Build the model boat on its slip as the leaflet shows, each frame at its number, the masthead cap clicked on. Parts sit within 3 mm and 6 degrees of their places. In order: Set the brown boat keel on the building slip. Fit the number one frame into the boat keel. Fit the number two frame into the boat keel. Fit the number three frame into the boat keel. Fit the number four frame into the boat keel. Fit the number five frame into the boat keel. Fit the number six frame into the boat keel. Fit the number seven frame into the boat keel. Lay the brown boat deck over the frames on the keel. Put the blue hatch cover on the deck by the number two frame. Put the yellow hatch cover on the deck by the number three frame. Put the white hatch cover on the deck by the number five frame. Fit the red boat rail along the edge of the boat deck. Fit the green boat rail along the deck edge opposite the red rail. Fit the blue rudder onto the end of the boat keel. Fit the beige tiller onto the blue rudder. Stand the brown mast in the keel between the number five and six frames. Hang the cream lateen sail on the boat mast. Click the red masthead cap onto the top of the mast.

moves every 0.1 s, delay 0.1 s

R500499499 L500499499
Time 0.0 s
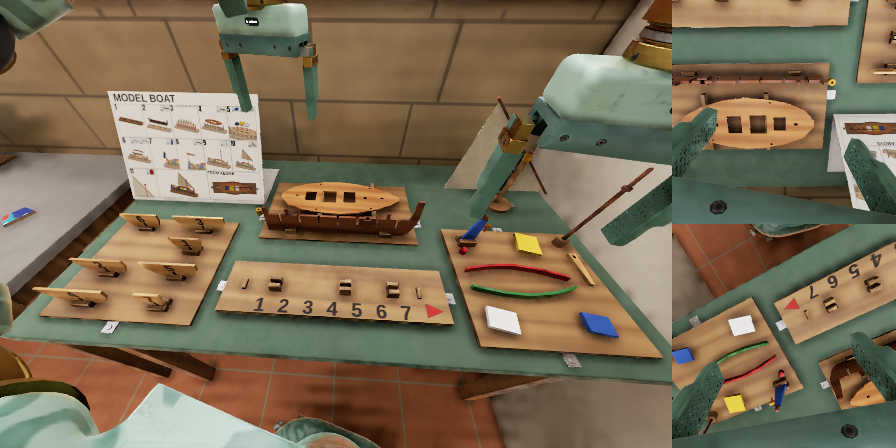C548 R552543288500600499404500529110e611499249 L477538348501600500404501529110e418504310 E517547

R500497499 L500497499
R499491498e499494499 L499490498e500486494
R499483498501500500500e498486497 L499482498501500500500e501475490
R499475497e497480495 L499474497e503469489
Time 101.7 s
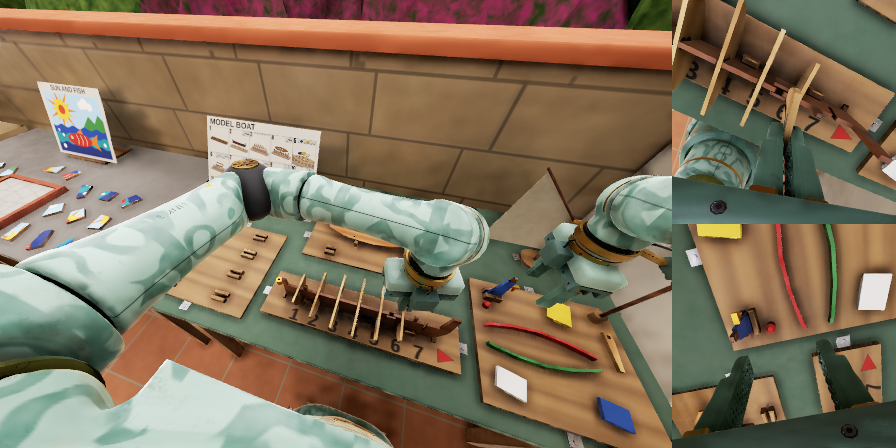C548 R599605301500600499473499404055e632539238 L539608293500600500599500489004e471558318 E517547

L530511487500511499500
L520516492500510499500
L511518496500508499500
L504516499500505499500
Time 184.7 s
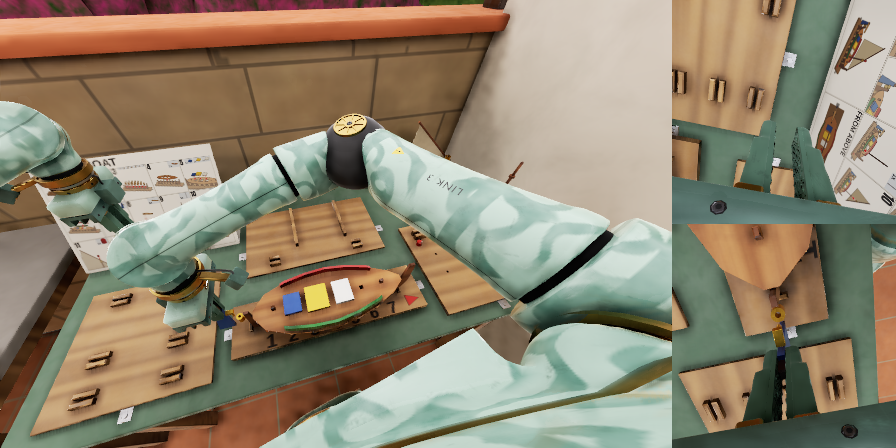C549 R444616290501600500527500404006e507541316 L388595328500600501474499597016e386545255 E476549

R505500500
R506501501
R505501501
R503501500
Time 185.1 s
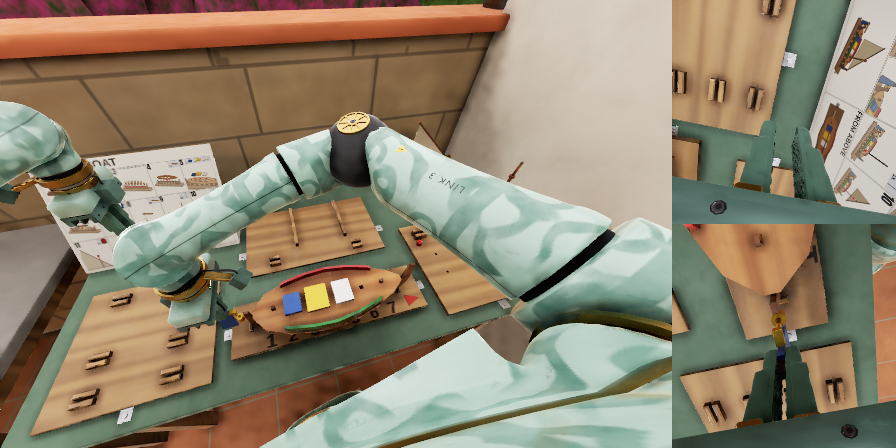C549 R445616291501600500527500404006e509541317 L388595328500600501474499597016e386545255 E476549

R501502499
R500504499
R500505500
R500506500
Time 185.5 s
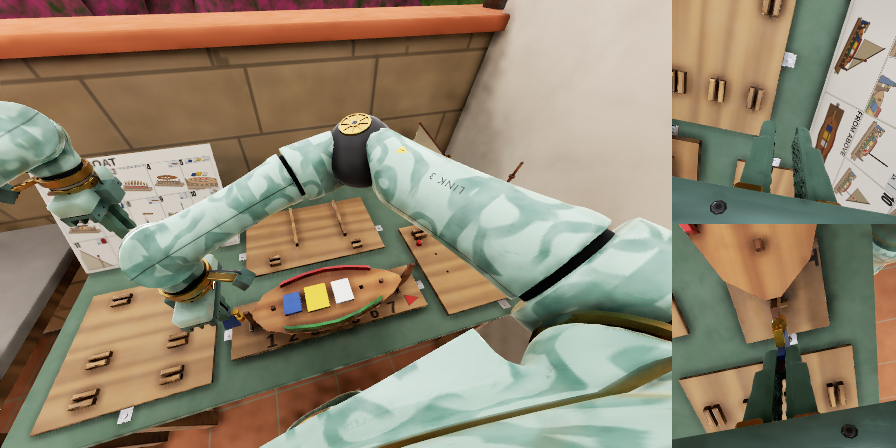C549 R446617290501600500527499404006e509542317 L388595328500600501474499597016e386545255 E476549

R500506500
R501505500
R501505500
R501506500
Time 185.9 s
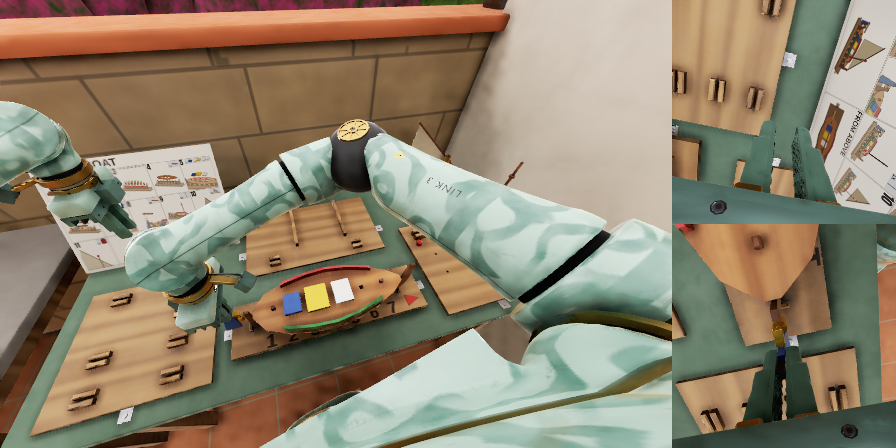C549 R446620291501600500527500404006e509544317 L388595328500600501474499597016e386544255 E476549

R500505500
R500504500
hold
R501501499
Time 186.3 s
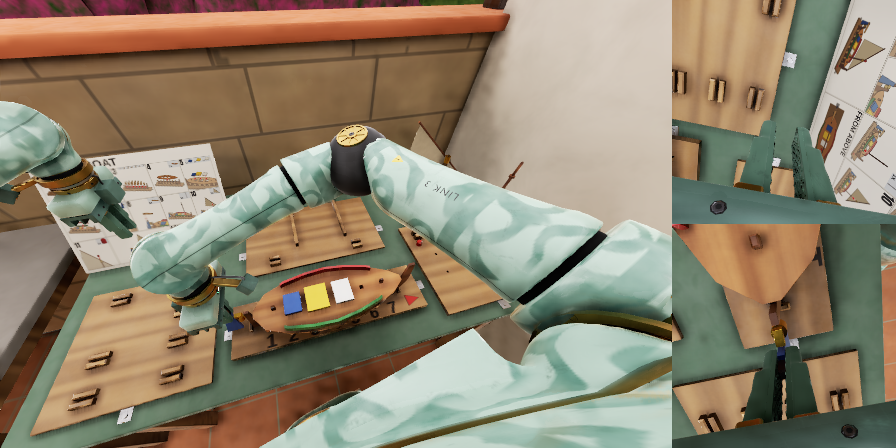C549 R446622291502600500527499404006e508545317 L388595328500600501474499597016e386544255 E476549

hold
hold
R500500500
hold
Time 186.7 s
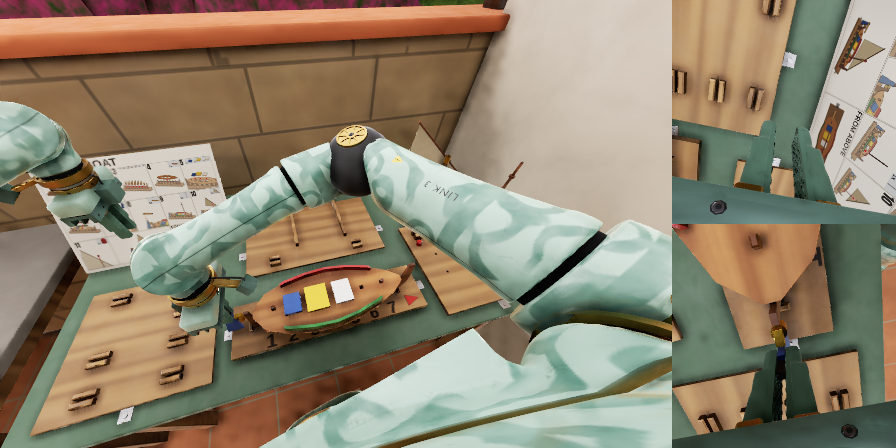C549 R446622291502600500527500404006e508545317 L388595328500600501474499597016e386545255 E476549

hold
hold
R501500499500500500513
hold
hold
